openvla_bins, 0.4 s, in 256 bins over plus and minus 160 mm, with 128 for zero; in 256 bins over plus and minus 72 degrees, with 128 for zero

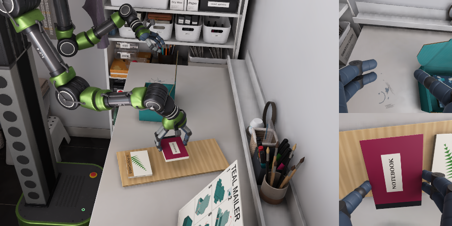R 12 118 1261, -5 80 59, -97 11 -23, 82, tips 0 -49 145, 12 50 147, -12 50 147. L -42 -327 1655, 75 57 33, -8 59 -81, 60, tips 0 39 138, 12 -38 139, -12 -38 138. Base. Camera 923, 5 -80 -59

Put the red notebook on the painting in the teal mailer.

90 97 155 121 89 89 137 128 128 128 128 128 128 128 128 128 128 128 128 128 128 128 121 128 128 128 128 128 128 128 128 128 128 128 128
